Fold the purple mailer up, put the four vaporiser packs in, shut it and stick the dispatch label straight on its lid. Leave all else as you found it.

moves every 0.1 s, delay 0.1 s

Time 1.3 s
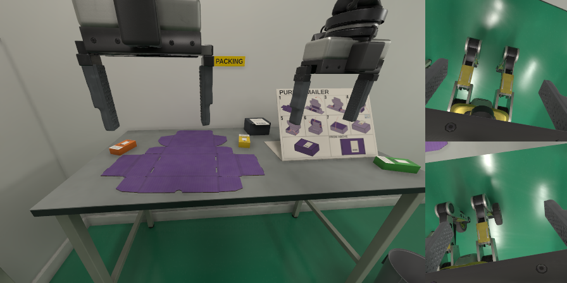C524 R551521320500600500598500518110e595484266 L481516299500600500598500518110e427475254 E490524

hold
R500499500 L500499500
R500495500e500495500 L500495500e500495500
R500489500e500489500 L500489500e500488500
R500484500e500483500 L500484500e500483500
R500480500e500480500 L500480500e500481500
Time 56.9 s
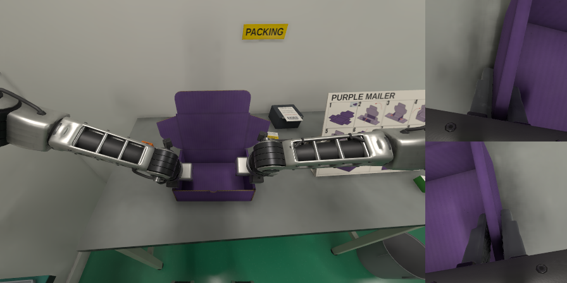C545 R529615326500591540600501499014e597544290 L470623326501592540600499499009e409534298 E500545

R501498501
hold
hold
R501510501
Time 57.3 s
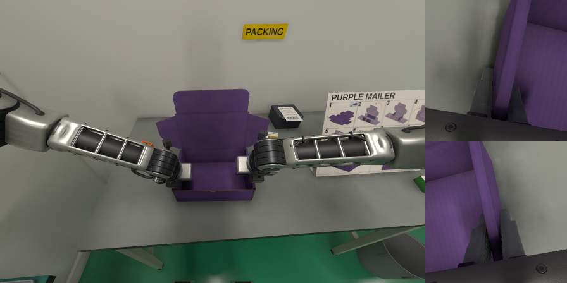C545 R529614326500591540600501499012e598544290 L470623326502592540600498499010e408534298 E500545

R501520500
R500522500
R500523499
R500524498
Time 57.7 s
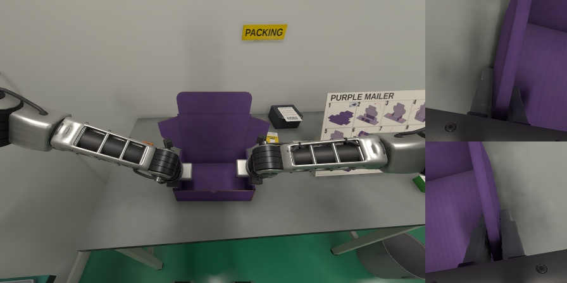C545 R530619327500591542600500499012e597547291 L470623327500592540600500499009e409534299 E500545

R499522496
R498518496
R498519495
hold
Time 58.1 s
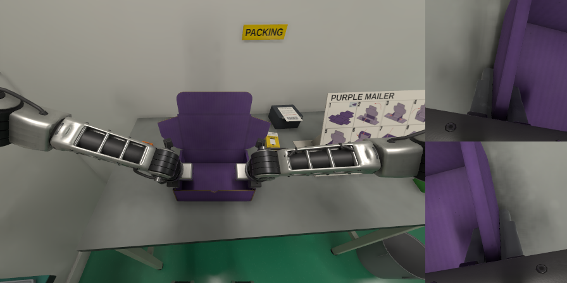C545 R530623327501591541600500499010e596549290 L470623327500592540600500499009e409534299 E500545

hold
R498511497e497503501
R498507498
R498505499
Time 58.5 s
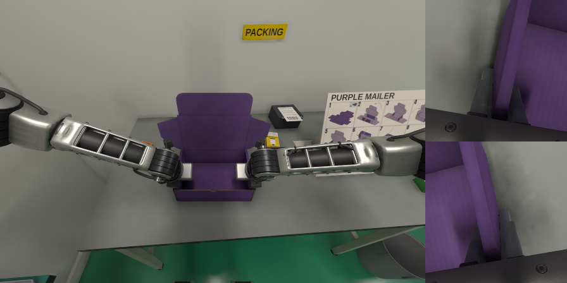C545 R530623326501592539600500499010e596549291 L470623326500592540600500499009e409534298 E500545

hold
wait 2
R500500501500500500500 L500501501500500500500
hold
hold
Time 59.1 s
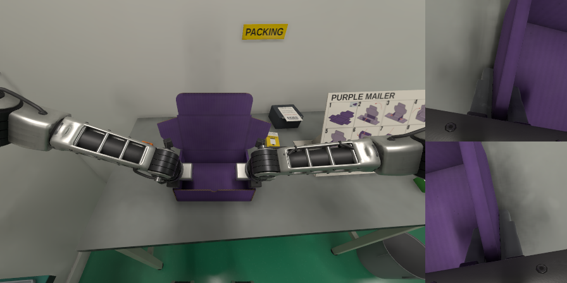C545 R530623326501592538600500499010e596548290 L470623326500592539600500499009e409534298 E500545

hold
R500500500500500500500 L500500500500500500500
hold
hold
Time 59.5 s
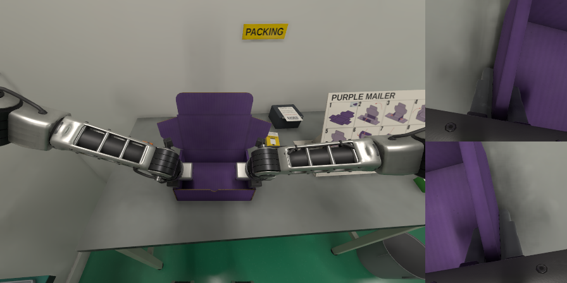C545 R530623326500592538600500499010e596548290 L470623326500592539600500500009e409533298 E500545

hold
hold
R500501500500500500540 L500501500500500500540
R500501500500500500540 L500501500500500500540
R500501500500500500540 L500501500500500500540
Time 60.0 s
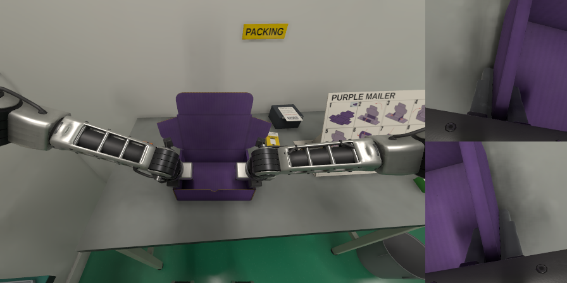C545 R530623326500592539600500499021e596548290 L470623326500592539600500500020e409533298 E500545

R500501500500500500521 L500501500500500500521
hold
hold
R500496498502500500500 L500496498502500500500
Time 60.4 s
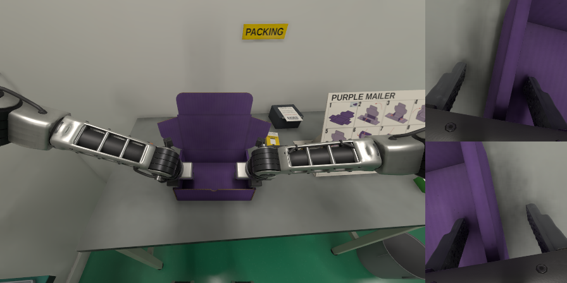C545 R530623326500592538600500499070e596548290 L470623326500592539600500500070e409533298 E500545

R499488493503500500500 L500487493
R499480490 L501479490
R501475490 L501476489
R501468490500501500500 L500474490500497500500
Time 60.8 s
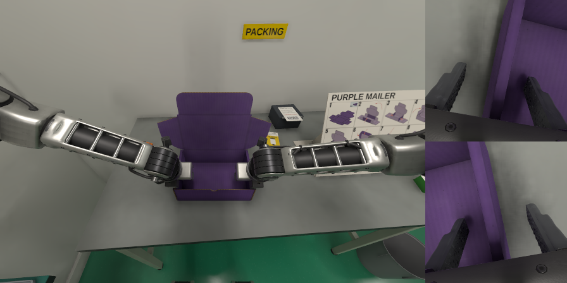C545 R530618323500591541600500499070e598546290 L470618324501591540600500499070e408531297 E500545

R500458487500502500500e506480500 L499471489500493499500
R501451486500504500500e504476501 L499473489500488498500
R501449488499505500500e501473502 L499478491500484497500
R501448492499506500500 L499482493499482496500
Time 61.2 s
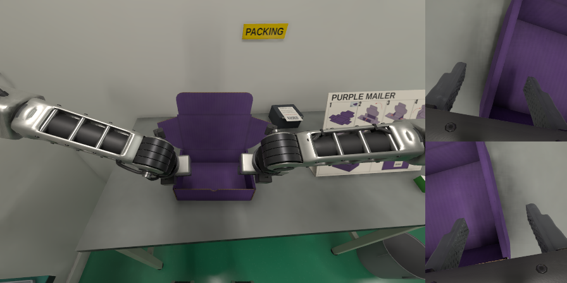C545 R530600318501591541600501496070e600538289 L470606319498591541600498510070e405525296 E500545

R501447496500506499500 L499482494499482496500
R502447497500506499500 L498483495499482496500
R504447495500506500500 L496484498499482496500
R512456503499506500508e507475492 L491486502499482496500
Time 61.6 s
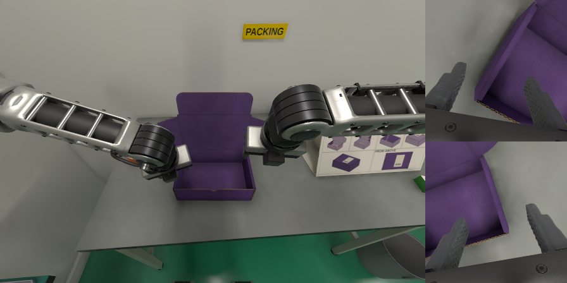C545 R531577315505591541599500488070e600527290 L469598316493592538593492536070e405523296 E500545

R523472519499506500500 L486490505500481496500
R527486534500506500506 L483494507500481496500
R526494544500506500500 L482495508499482497500e489496492
R523497548500505500507 L482496507499482497500
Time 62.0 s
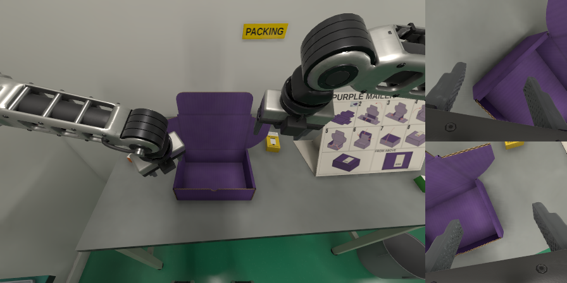C545 R539563322508592539598500479084e605520285 L464593318488593535578487561070e401521293 E500545

R523498549500505499500 L482497507499482496500
R523498549501506499507 L482498507499482496500
R522498550501506500500 L481498507500482496500
R522498550501506500506e489497509 L482498507500482496500
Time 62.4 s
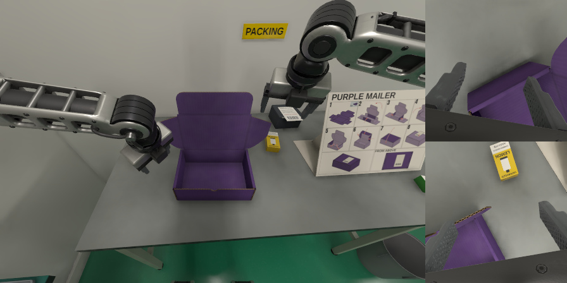C545 R549562343512592538596500471098e604522286 L456591321485594529558484580070e396521289 E500545

R522498550501506500500 L482498507499482496500
R522498549501505499506 L482498507499482496503
R522499549500505499500 L482498507499482497500
R521498547501505500500 L482498507499481497500
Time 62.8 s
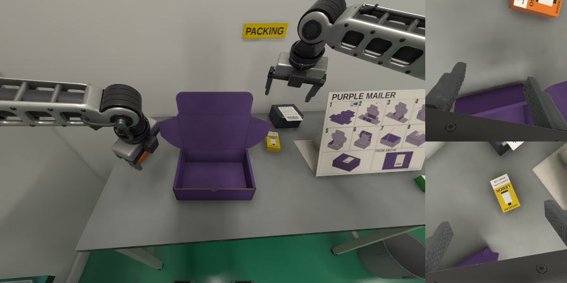C545 R559561365515592537593500462110e598521291 L448590324483596524533482593073e391522285 E500545

R518498542501505500500 L482498508500481496500
R512499529 L483498508500482496503
R505499513501502499500 L484498509500482496500e496497495
L485498510499482496500e498498497
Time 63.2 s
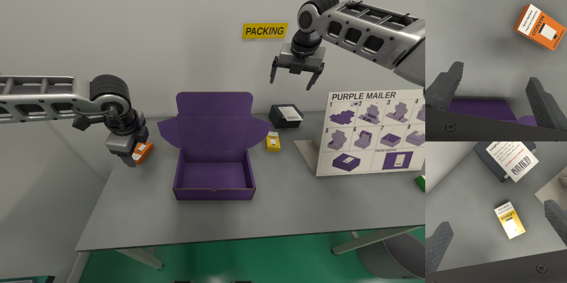C545 R567560382517592535590500456110e587521297 L440589327483597518505482598076e388523282 E500545

R500500501501500500500 L486497511499482496500
L486498512499482496503
L488497514500482496500
L489497515500482497500
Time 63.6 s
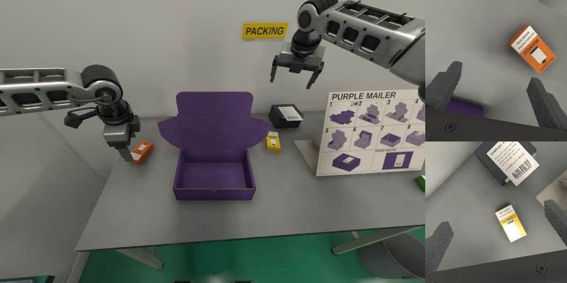C545 R567560383518592536590500456110e587521298 L434588332484598512476484596079e387522280 E500545

L491497515499482497500
L492497516499482496503
L493497517500482496500
L495497517500482496500
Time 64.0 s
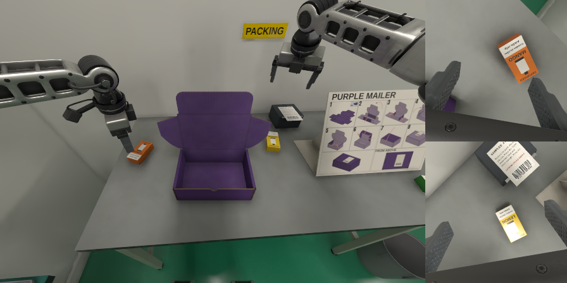C545 R567560383518591536590500456110e587521298 L429587339487599507450487586082e388523282 E500545

L496497518500482496500
L497498519499482496503
L498498519499482497500
L499499519500482497500
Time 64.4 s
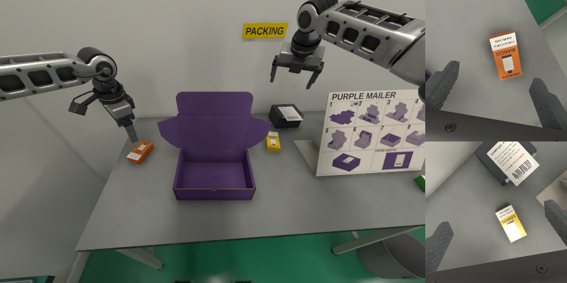C545 R567560383518591536590500456110e587521298 L428585347492600503428492569085e392524285 E500545

L499500519500482496500
L499502518500482496503
L499505518500482496500
L499514519500485497500
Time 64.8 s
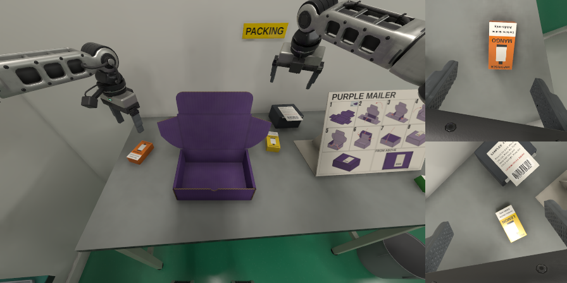C545 R567560383518591536590500456110e587521298 L427585355497600501411497546088e397525290 E500545

L499525520500490498500
L499531516
L499531509500499500500e512512508
L499523503
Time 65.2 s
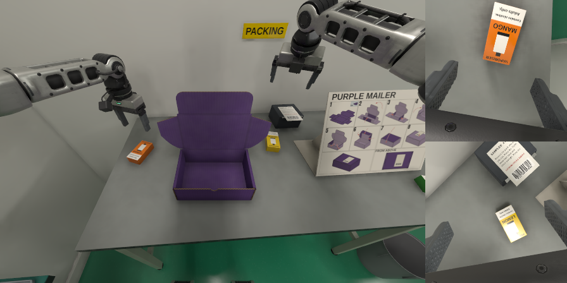C545 R567560383518591536590500456110e587521298 L427595363500600500405500531088e403530295 E500545

L500511501
L500503500
hold
hold
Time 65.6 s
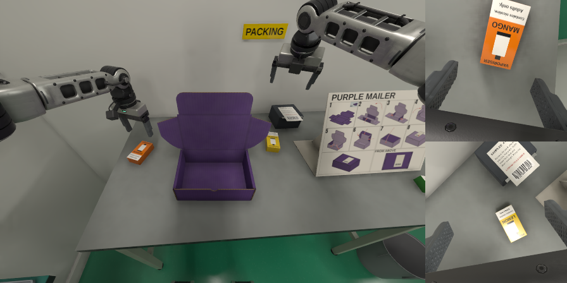C545 R567560383518591536590500456110e587521298 L427602363500600500405500531088e405533296 E500545

R498516490495497501495 L496513491500500500495
R496533480491494503489 L492528482500501500491
R495542475489492504500e514516494 L491534483
R495543473488492504494e512514494 L494532489500500500495
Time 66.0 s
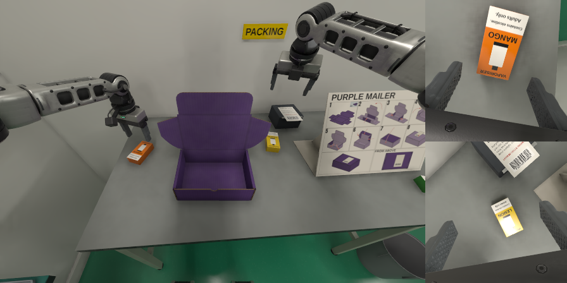C545 R567567378514594531592499460099e589524297 L425608360500600500405500532079e402535294 E500545

R496544473487492504500 L497528494
R496544473488492504495 L499523498501500500495
R496541474489492504500 L500517500
R495537476489493503500 L500513500500500500479
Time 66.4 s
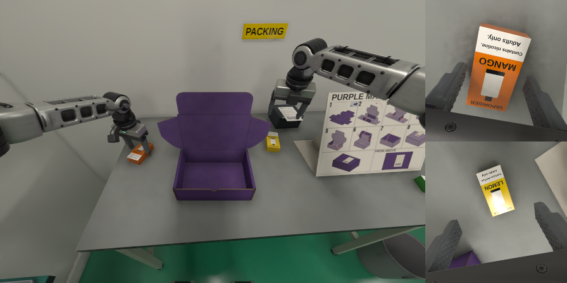C545 R565586367506599515596499472088e594532294 L423620356500600500405500532069e401540292 E500545

R496531480490494503500 L500508500
R497525485493495502500
R499514492496498501500
L499505500500500500494
